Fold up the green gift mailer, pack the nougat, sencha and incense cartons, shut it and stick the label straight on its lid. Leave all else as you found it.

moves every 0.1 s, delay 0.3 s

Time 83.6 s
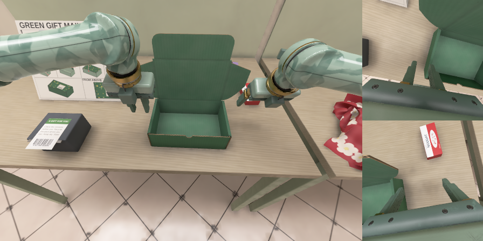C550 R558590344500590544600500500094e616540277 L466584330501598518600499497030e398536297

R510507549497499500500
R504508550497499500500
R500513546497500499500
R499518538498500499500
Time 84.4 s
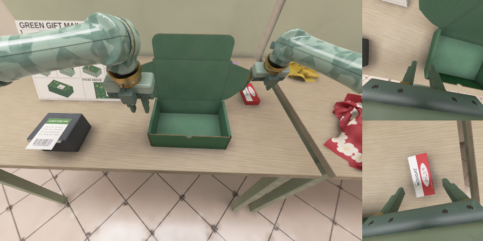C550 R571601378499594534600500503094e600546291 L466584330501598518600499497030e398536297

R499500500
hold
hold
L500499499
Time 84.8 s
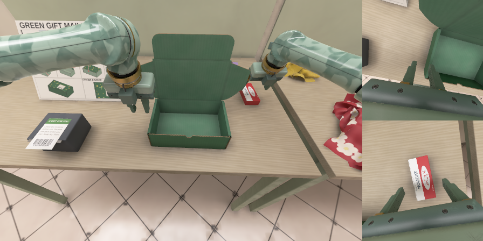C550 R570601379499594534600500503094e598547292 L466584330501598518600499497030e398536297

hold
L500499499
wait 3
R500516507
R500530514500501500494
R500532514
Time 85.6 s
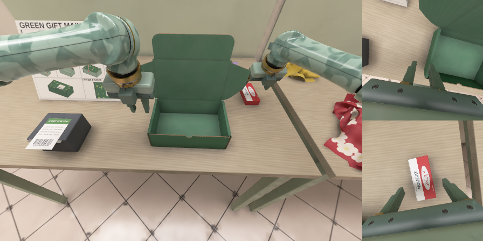C550 R570601379499594534600500503094e598547292 L466584330501598518600499497030e398536297

R500521509
R500510504
R500503501
hold
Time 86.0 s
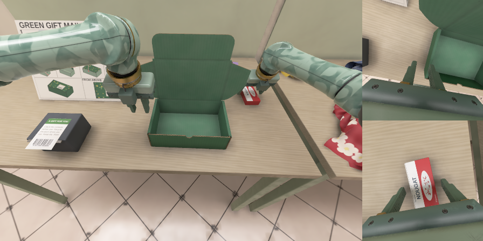C550 R570611383500594534600500502088e592552295 L466584330501598517600499497030e398536297

R500500499500500500466
hold
hold
hold
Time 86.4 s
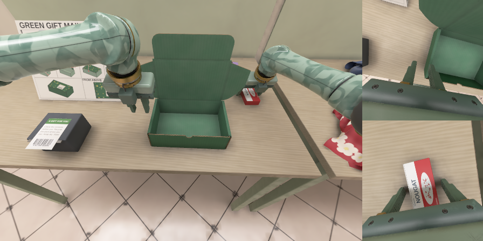C550 R570614384500594534600500502088e590553296 L466584330501598518600499497030e398536297

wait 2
R500476497
R500456490e518476494
R500456473
R500474454
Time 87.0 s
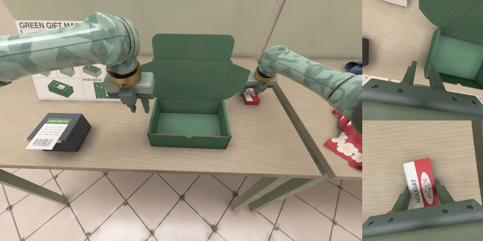C550 R570613384500594534600500502057e590553295 L466584330501598518600499497030e398536297

R499488444500501500500
R498494441
R493494441
R488491442498501501500
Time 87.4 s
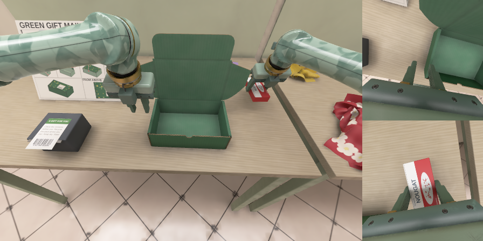C550 R571599371500594535600499501057e603545289 L466584330501598517600499497030e398536297

R482486445
R476481450
R467480457e501483499
R459481465499501500500
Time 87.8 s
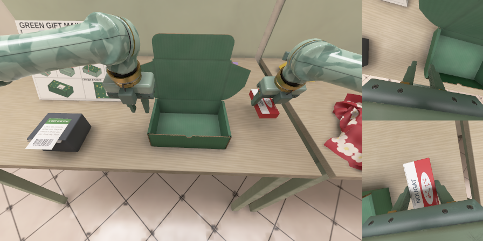C550 R567596347500594535600500500057e617543276 L466584330501598517600499497030e398536297

R451485479
R445489493
R442494504
R442498509500501500500
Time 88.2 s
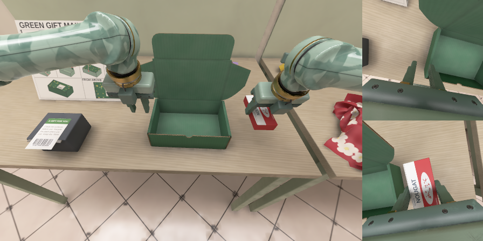C550 R553588331501594535600500499057e618537275 L466584330501598517600499497030e398536297

R444503511
R449506511
R468505507501500501500
R488501502
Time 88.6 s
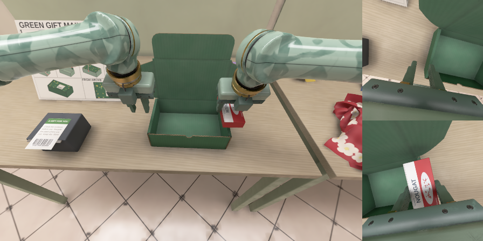C550 R530586332502594534600499498057e601531290 L466584330501598518600500497030e398536297

hold
hold
R500519500500501500500
R500539500
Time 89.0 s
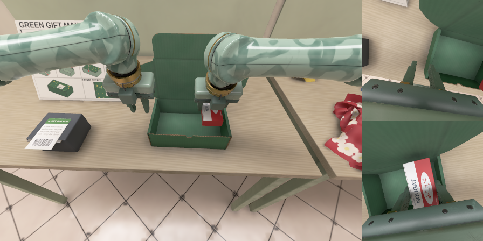C550 R519588335501594534600499497057e588531297 L466584330501598518600499497030e398536297

R500550500500501500500
R500547499
R500536498
R501522499501500500510
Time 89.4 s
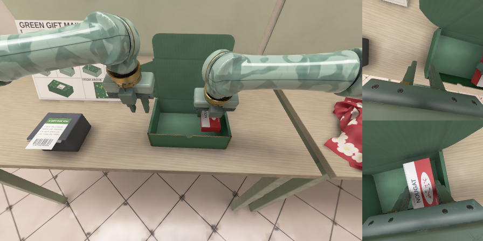C550 R519596335502594534600499496057e588536298 L466584330501598518600499497030e398536297

R501510499501500500507
hold
hold
hold
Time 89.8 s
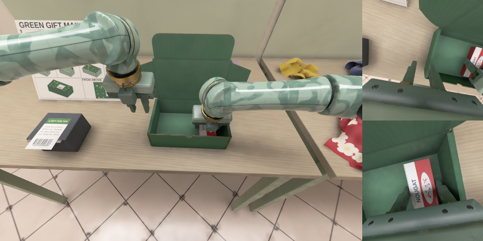C550 R519612335502594534600499496066e587546298 L466584330501598518600499497030e398536297

hold
R500478500
R500456500
R503445500
R509448500499500500500
R523459502498500500500
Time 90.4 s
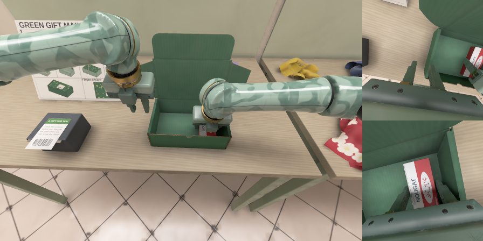C550 R519609335502594535600500496064e587545298 L466584330501598517600499497030e398536297

R538471504497500500500
R548486506497500500500
R552497506497500500500
R553505506496500500500
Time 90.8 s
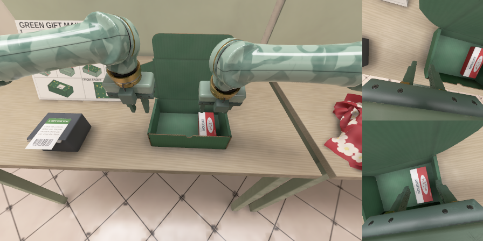C550 R523589335502594534600500496064e592532295 L466584330501598518600499497030e398536297

R553506506
R552507505497500499500
R552507505497500499500
R552506506497500500500
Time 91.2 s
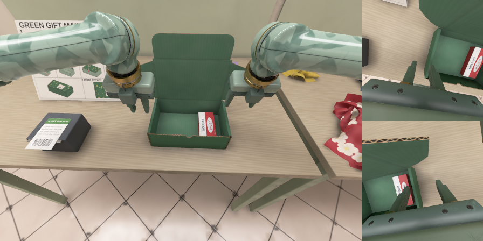C550 R544587338501596530600500497064e607533286 L466584330501598518600499497030e398536297

R553506506497500500500
R553506506497500500500
R552507505497500500500
R552507505497500499500
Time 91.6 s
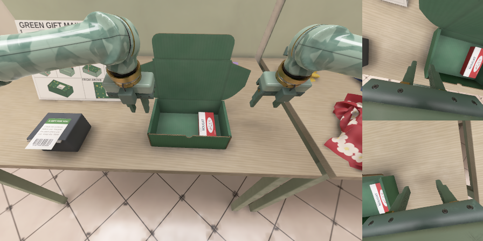C550 R566590341501597525600500497064e617537276 L466584330501598518600499497030e398536297

R552507506497500499500
R552506506498500500500
R549506505498500500500
R532503503
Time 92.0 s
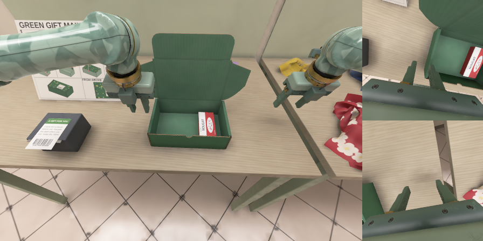C550 R585592344500598521600500497064e622540269 L466584330501598518600499497030e398536297

hold
hold
hold
hold
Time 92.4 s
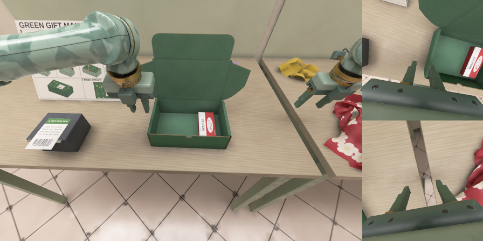C550 R606595346500598518600500498064e624542266 L466584330501598518600499497030e398536297

hold
hold
R499499500
hold
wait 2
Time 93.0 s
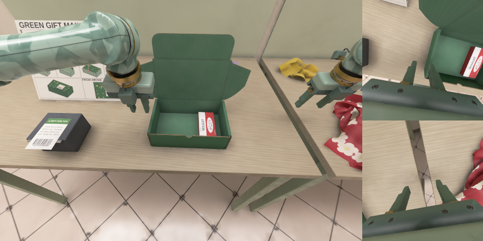C550 R607595347501598518600500498064e624542266 L466584330501598518600499497030e398536297

B501500501
B502499504
B504498509
B507497514
B510496518
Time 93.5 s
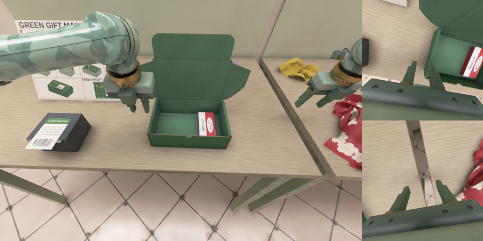C549 R606595347501598518600500497064e624542266 L466584330501598518600499497030e398536297

B512494522
B514493527
B516493531
B518493534
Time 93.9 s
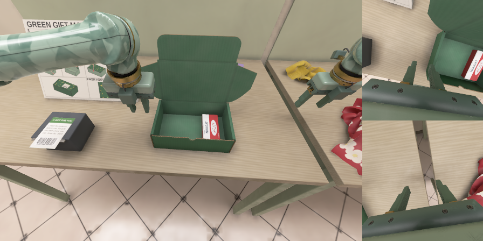C549 R606595347501598518600500497064e624542266 L466584330501598518600499497030e398536297

B520492536
B521491539
B522491541
B522490543
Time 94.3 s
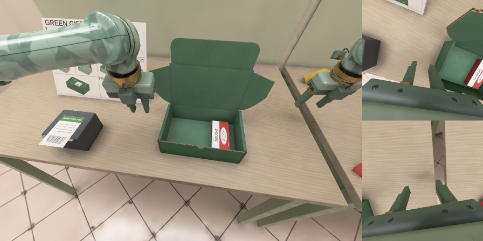C549 R606595347501598518600500497064e624542266 L466584330501598518600499497030e398536297

B523490544
B523490544
B523490544
B523491544
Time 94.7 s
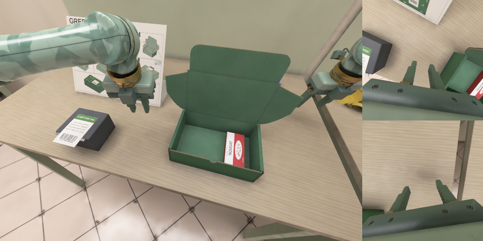C550 R606595347501598518600500497064e624542266 L466584330501598518600499497030e398536297

B523491542
B522491540
B520491538
B518492535
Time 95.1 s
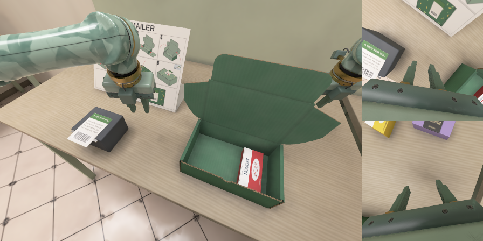C549 R606595347501598518600500497064e624542266 L466584330501598518600499497030e398536297

B517493532
B516493529
B513494525
B511495521
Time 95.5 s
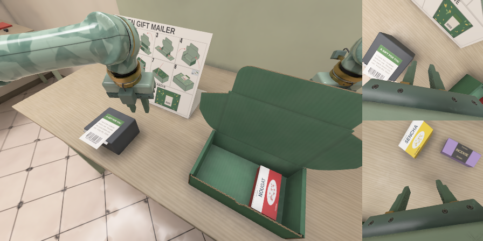C550 R606595347501598518600500497064e624542266 L466584330501598517600499497030e398536297

B508496516
B506497512
B504499507
hold
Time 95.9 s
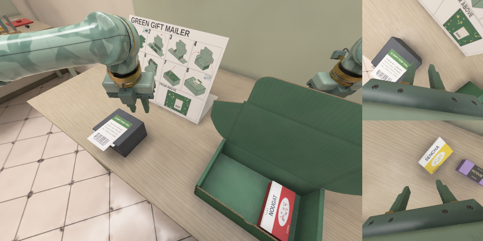C550 R606595347501598518600500497064e624542266 L466584330501598517600499497030e398536297

hold
hold
hold
hold
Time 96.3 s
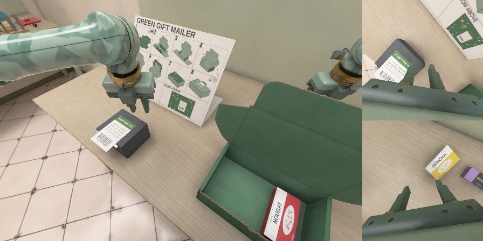C550 R606595347501598518600500497064e624542266 L466584330501598517600499497030e398536297

R506500503502511500517
R512500506504523499525
R514500507505528499500
R514500507505528499503
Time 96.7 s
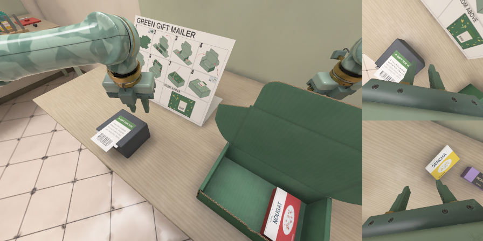C550 R606595347501598518600500497064e624542266 L466584330501598518600499497030e398536297

R514500507505528498500
R514501507505528497500
R514501507505528497500
R514503507504527497500
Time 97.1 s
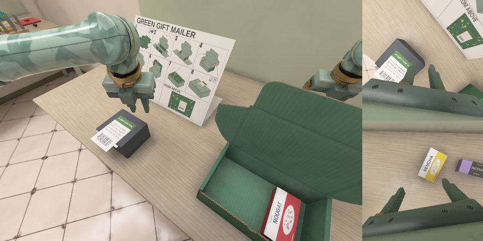C550 R612595350509597522593500462092e624542267 L466584330501598518600499497030e398536297

R513510506503525496500
R512518505502521496500
R511527506502513498500
R511533506501505499494
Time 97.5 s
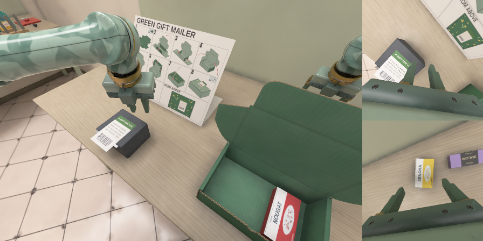C550 R618597353522595522570500429092e622542270 L466584330501598518600499497030e398536297

R509529505
R506520503500499500460
R504510501e498501503
R501503500
